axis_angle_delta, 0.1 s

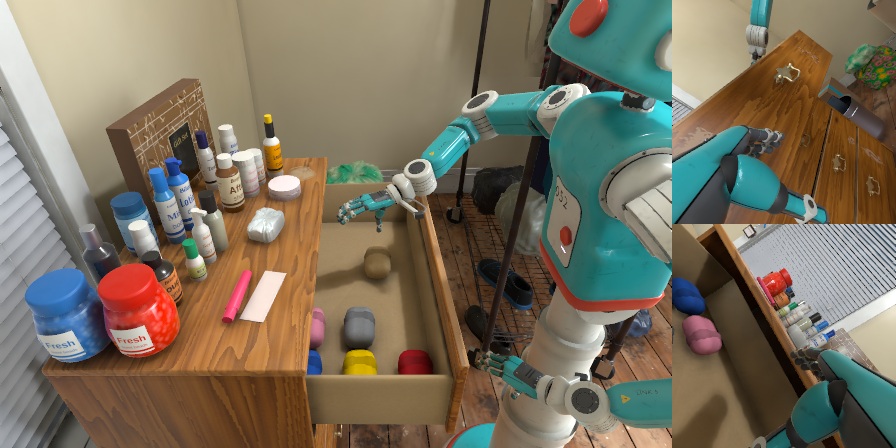R 397 -175 156, 48 15 -86, 79 35 50, 63, tips 10 -18 76, 14 79 76, 2 80 77, -8 80 74, -19 77 61. L 156 92 19, 34 -37 -87, -59 63 -50, 63, tips 10 8 81, 14 -69 82, 3 -70 83, -8 -70 80, -19 -69 68. Camera 400 563 699, 5 -81 -58, -100 -3 -5

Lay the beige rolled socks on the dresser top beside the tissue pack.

right position: -0.5 -0.6 -0.9; rotation: 0.05 0.82 -0.56 8.0; thumb: -0.1 0.0 0.0; ring: 0.0 0.0 0.0; little: 0.0 0.0 0.0
left position: 0.0 0.0 0.0; rotation: -0.93 0.35 0.12 0.1
